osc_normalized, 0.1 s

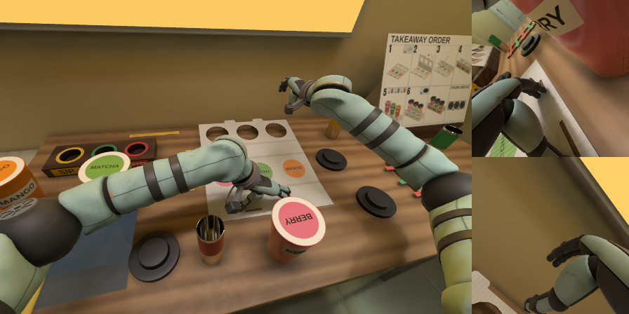R 696 -360 150, 53 -5 -85, 84 -8 53, 59, tips 13 4 105, 17 75 106, 4 76 105. L 430 -202 5, 0 -3 -100, 8 100 -3, 81, tips 13 23 96, 18 -100 97, 3 -101 99. Base. Head -17 31. Camera 199 -28 432, 68 -25 -69, -29 -96 7

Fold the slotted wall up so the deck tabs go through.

[0.041, -0.005, -0.066, 0.018, 0.110, 0.001, 0.04, 0.000, 0.031, 0.000, 0.000, -0.018, 0.000, 0.000, -0.022, 0.002, 0.000, 0.000, 0.000, 0.000, 0.000, 0.000, -1.00, 0.000, 0.000, 0.000, 0.000, 0.000, 0.000, 0.000, 0.000, 0.000, 0.000, 0.000, 0.000, 0.000, 0.000]
